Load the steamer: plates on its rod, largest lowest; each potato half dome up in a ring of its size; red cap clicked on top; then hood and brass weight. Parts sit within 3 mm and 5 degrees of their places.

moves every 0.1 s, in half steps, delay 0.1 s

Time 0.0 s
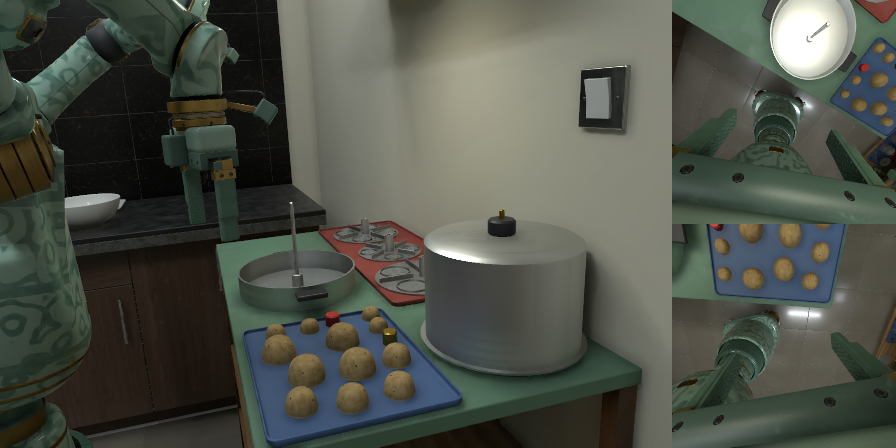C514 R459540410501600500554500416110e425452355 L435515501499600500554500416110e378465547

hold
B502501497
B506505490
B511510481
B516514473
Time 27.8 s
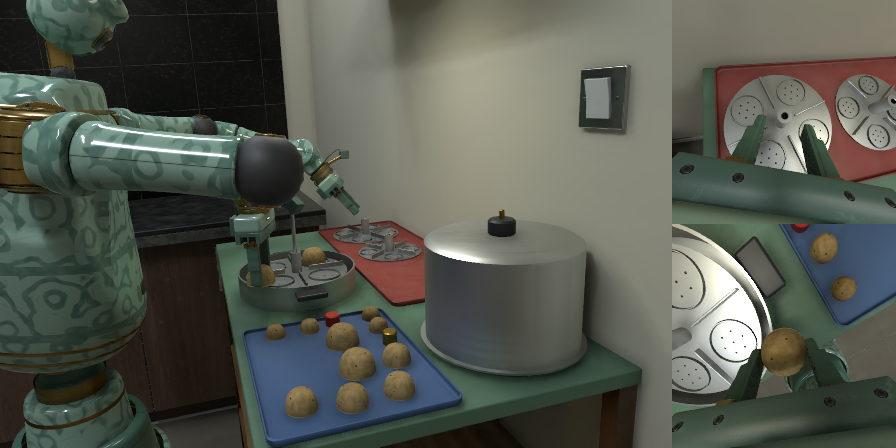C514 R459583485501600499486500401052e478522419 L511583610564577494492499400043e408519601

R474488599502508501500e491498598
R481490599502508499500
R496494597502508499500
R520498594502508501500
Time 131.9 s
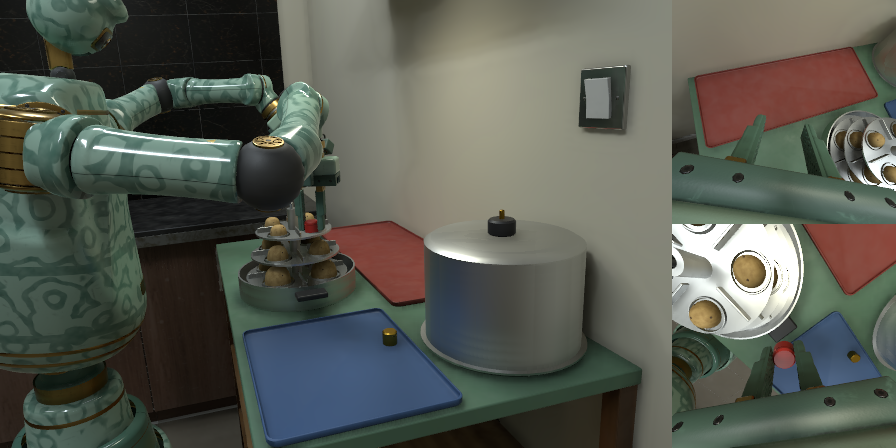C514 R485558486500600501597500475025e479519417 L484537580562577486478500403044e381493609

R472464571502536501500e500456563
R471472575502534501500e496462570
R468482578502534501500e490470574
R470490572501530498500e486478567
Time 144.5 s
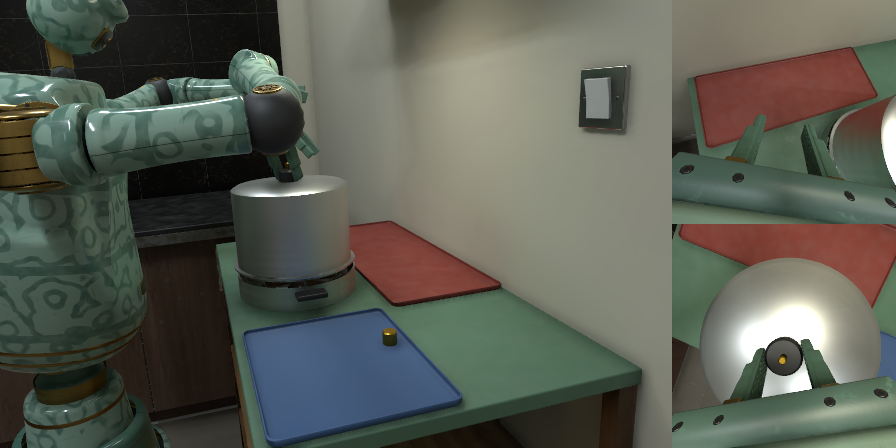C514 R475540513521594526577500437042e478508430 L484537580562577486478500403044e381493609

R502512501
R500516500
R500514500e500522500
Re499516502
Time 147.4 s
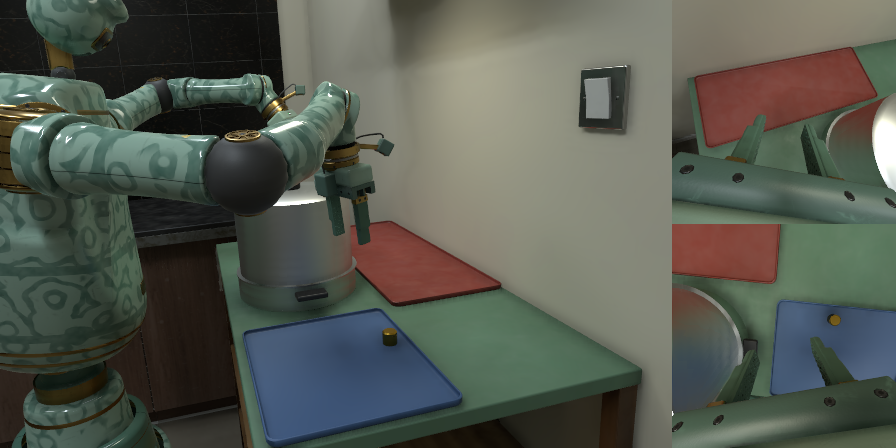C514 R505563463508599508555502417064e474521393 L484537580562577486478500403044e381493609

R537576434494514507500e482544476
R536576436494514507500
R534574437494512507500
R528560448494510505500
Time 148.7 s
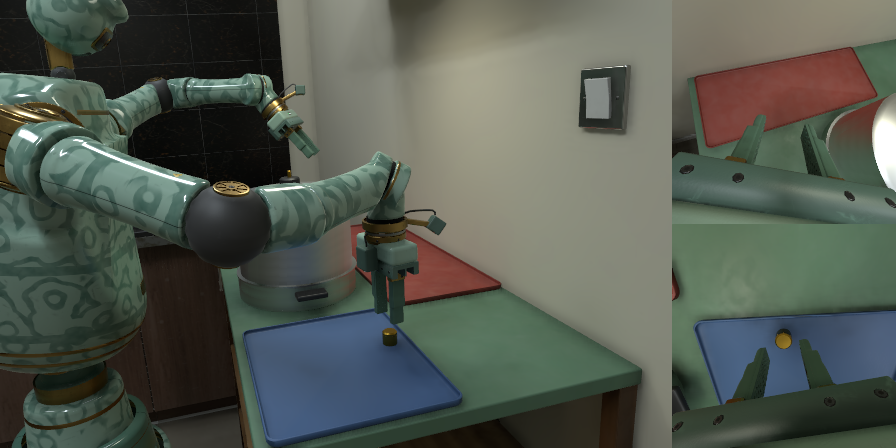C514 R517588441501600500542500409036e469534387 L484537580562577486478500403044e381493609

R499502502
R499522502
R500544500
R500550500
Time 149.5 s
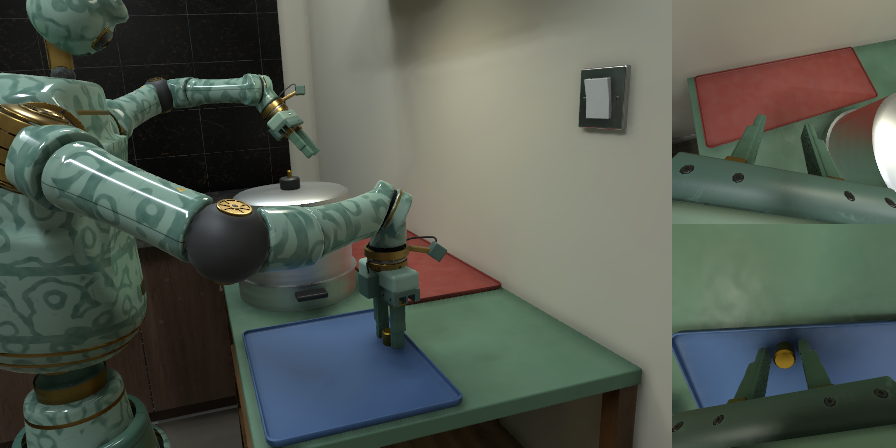C514 R518599442501600500542500409036e468539389 L484537580562577486478500403044e381493609

hold
R498498499500500500464
hold
hold
hold
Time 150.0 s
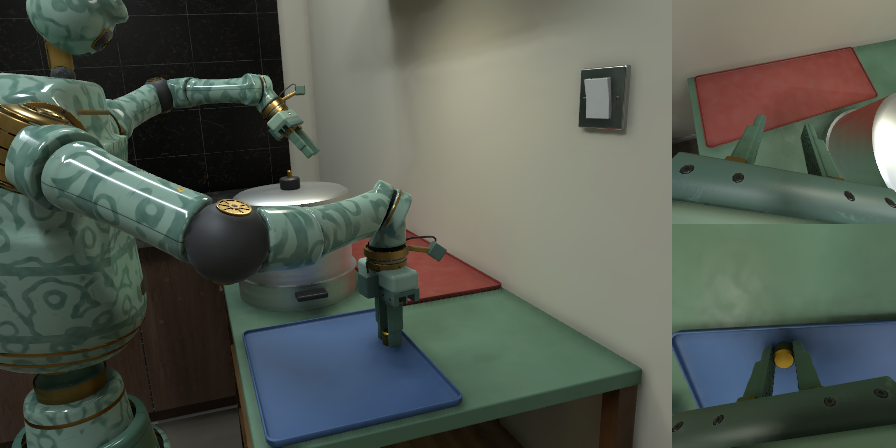C514 R517599442501600500542500409023e468539388 L484537580562577486478500403044e381493609

R500486500
R499462504
R492436512501498498500
R482418526500494500500
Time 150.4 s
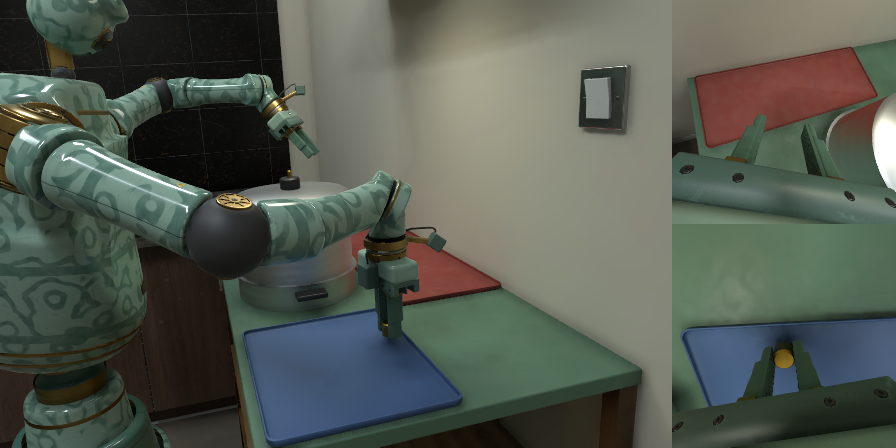C514 R517594442501600500543500409023e468537388 L484537580562577486478500403044e381493609

R473414540499492502500
R467420555499490502500
R463426562500488500500
R460428563500486500500
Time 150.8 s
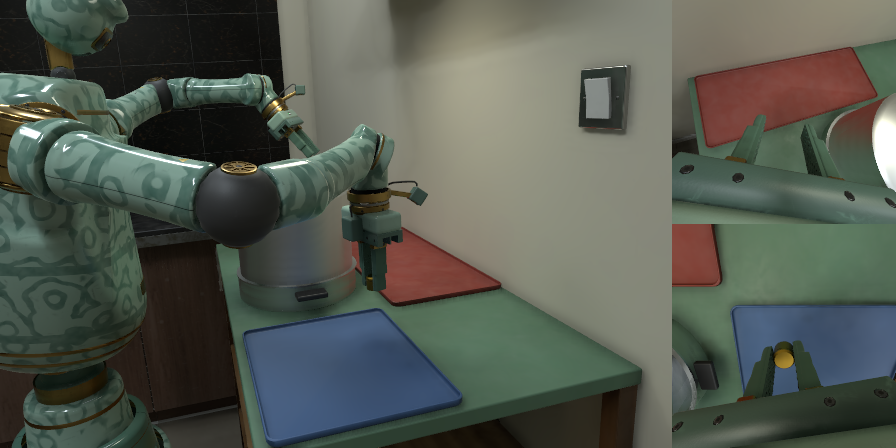C514 R511577452501600500548500412023e472529390 L484537580562577486478500403044e381493609

R460428563499486502500
R459428565499486502500
R461426566500488500500
R461428566502488501500
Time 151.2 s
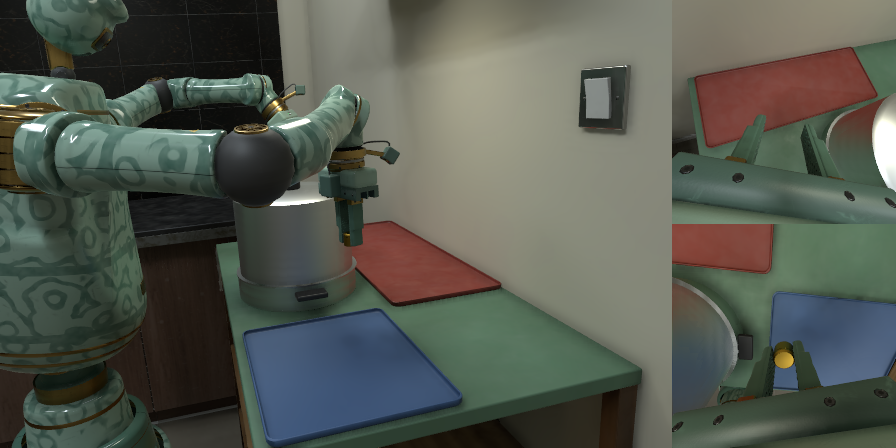C514 R503561466501600500557500418023e476519398 L484537580562577486478500403044e381493609

R459428565502486501500
R459430565499486502500e507452559
R459434567500488500500e504454562
R456440570500488500500e500456563
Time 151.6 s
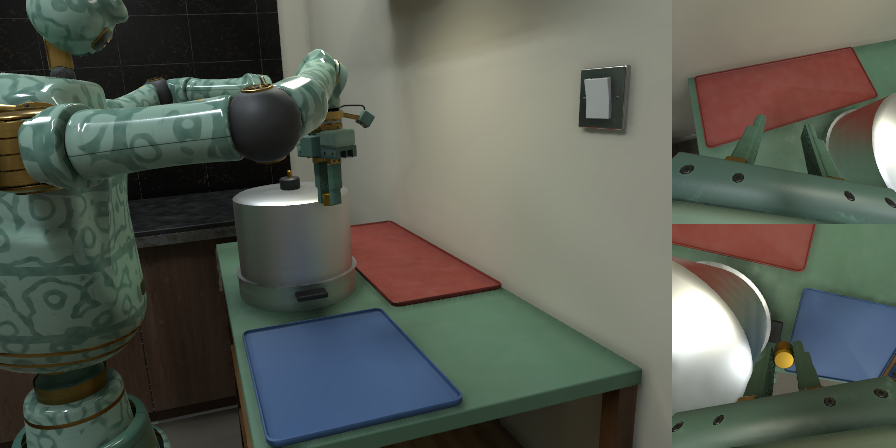C514 R493544482501600501565500424023e478506413 L484537580562577486478500403044e381493609

R453448573500486500500
R451456579500486500500
R450466583502486501500
R447476584502486501500
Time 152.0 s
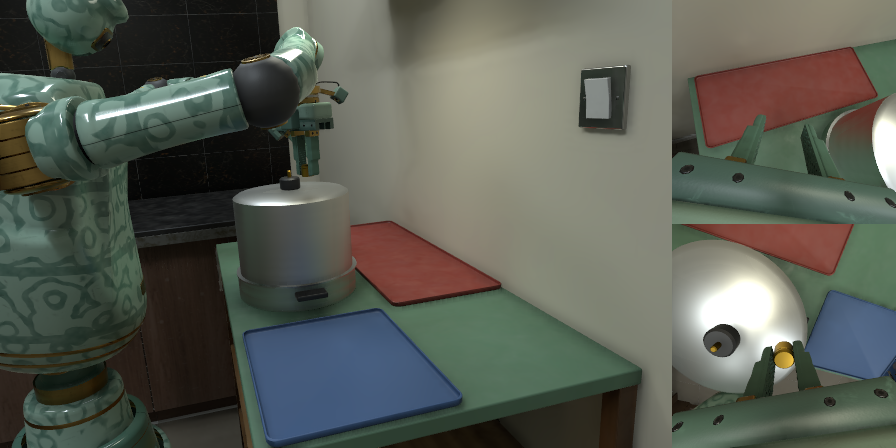C514 R483535499500600500573500432023e477497429 L484537580562577486478500403044e381493609

R453486573502488501500e484492574
R464494558500492500500e485502556
R476498537502496499500
R490500514502498499500
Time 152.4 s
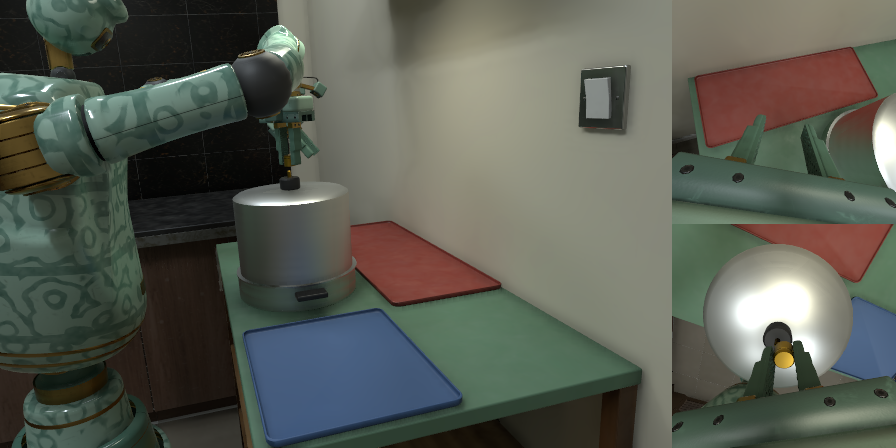C514 R475533511500600500577500436023e474496440 L484538580562577486478500403044e381493609

hold
hold
hold
R499506502
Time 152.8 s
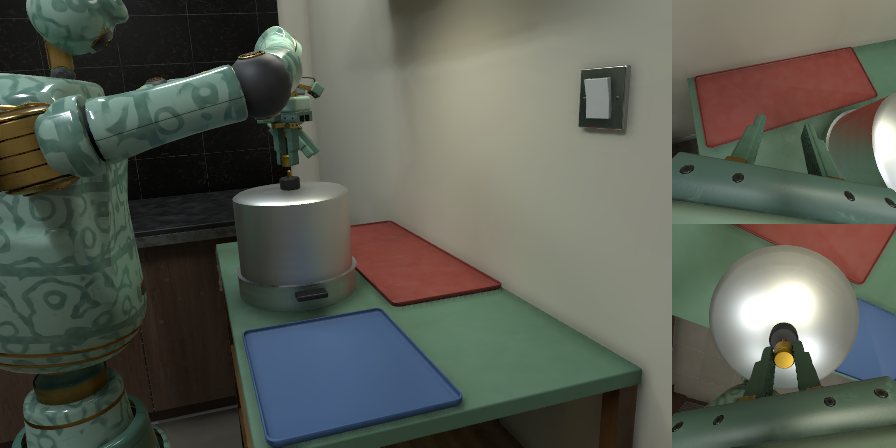C514 R475533512500600501577500437023e473496441 L484537580562577486478500403044e381493609

R499514502
R500518500
R501518498
R501518498
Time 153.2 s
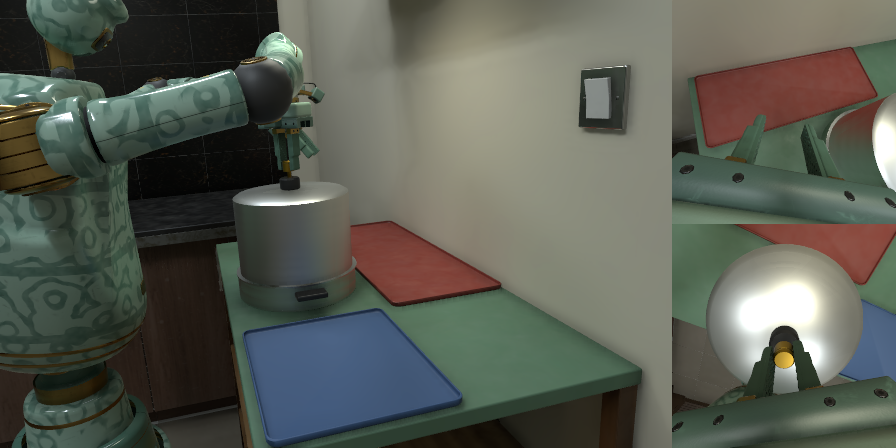C514 R475536513500600501577500437023e474498442 L484537580562577486478500403044e381493609

R498516499
R498510499
hold
hold
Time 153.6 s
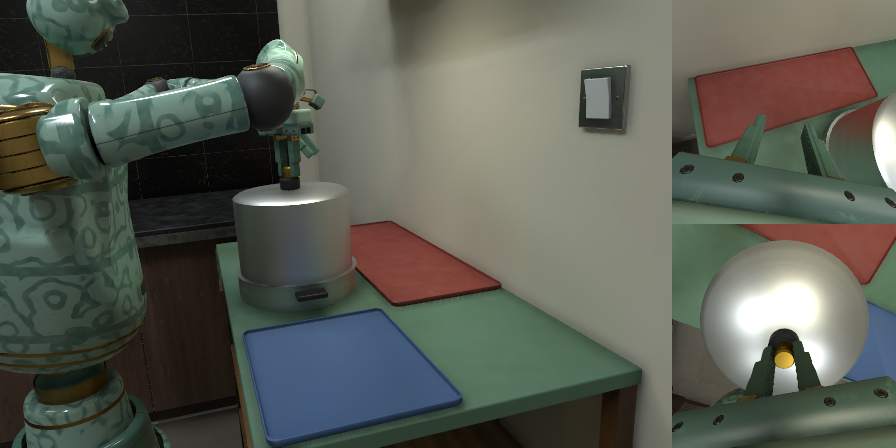C514 R475539513501600501577500437023e474500441 L484537580562577486478500403044e381493609

R500500500500500500511
hold
hold
hold
R498488499
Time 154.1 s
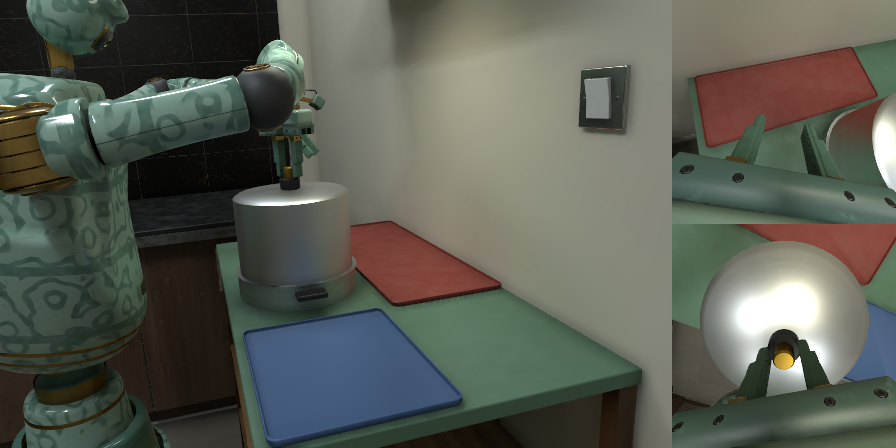C514 R475539513500600501577500437034e474500441 L484537580562577486478500403044e381493609

R499466498
R501450484
R503450455
R505462428e511480435
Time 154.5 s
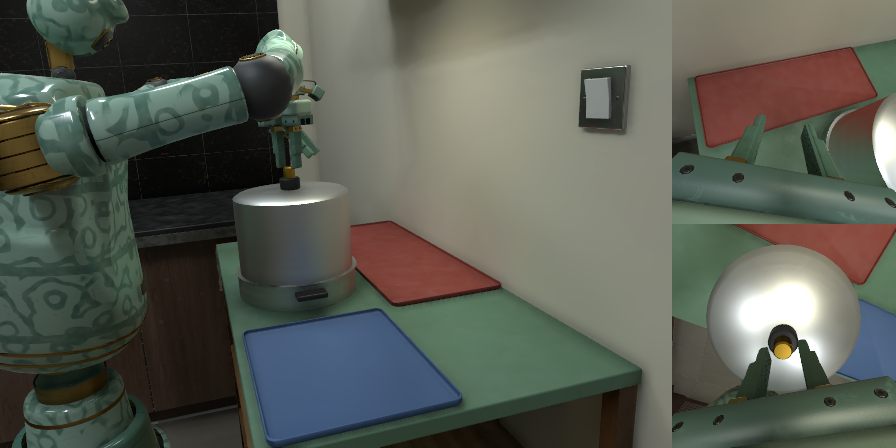C514 R475532510501600501577500437034e474494437 L484537580562577486478500403044e381493609

R508480412
R507494406
R506498404
R506498416
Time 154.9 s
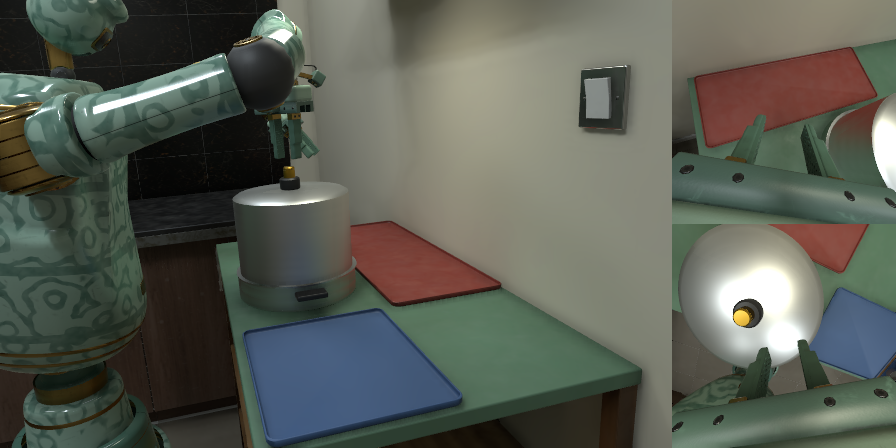C514 R477528492501600502577500437034e476493418 L484537580562577486477500403044e381493609

R505498435
R502500459e499508462
hold
hold
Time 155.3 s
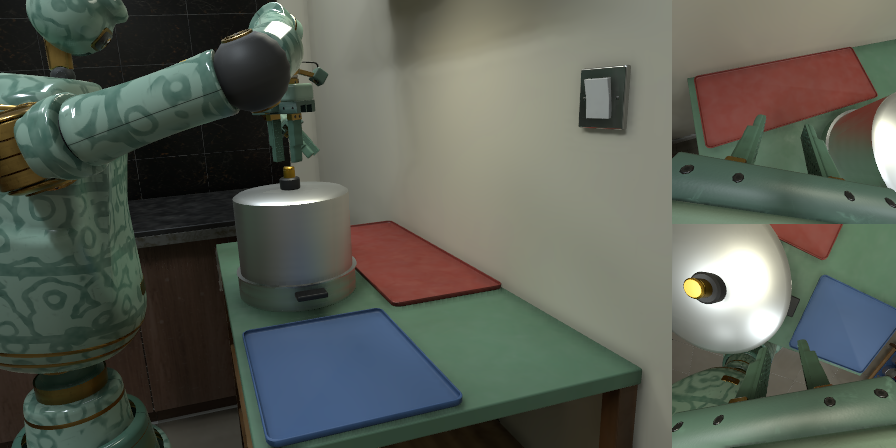C514 R478528480501600502577500437034e476493410 L484537580562577486478500403044e381493609

hold
hold
hold
hold
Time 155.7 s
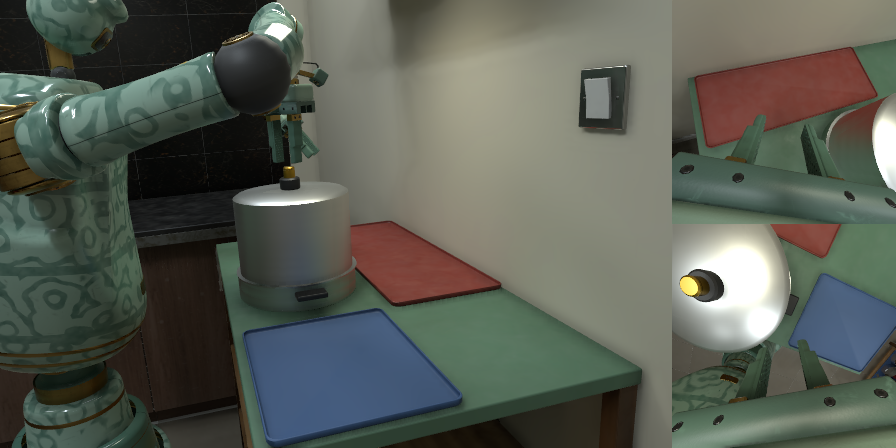C514 R478528480501600501577500437034e476494410 L484537580562577486478500403044e381493609

hold
hold
hold
hold
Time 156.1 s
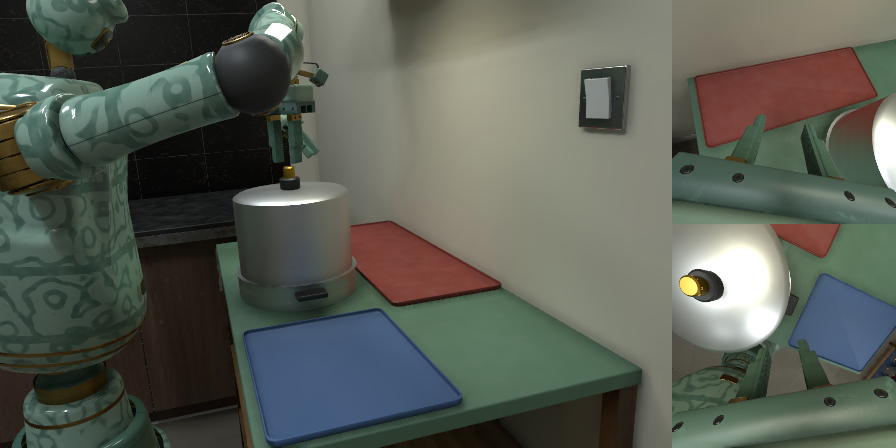C514 R478528480501600501577500437034e476494410 L484537580562577486478500403044e381493609

hold
hold
hold
hold
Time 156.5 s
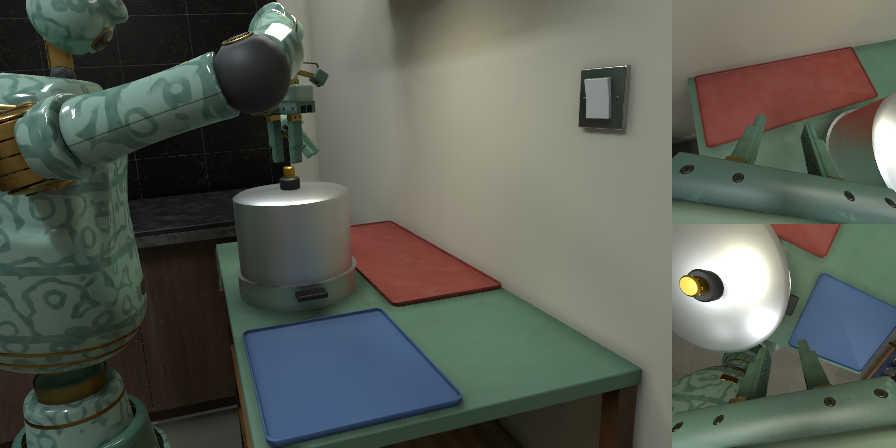C514 R478528480501600501577500437034e476494410 L484537580562577486478500403044e381493609

done
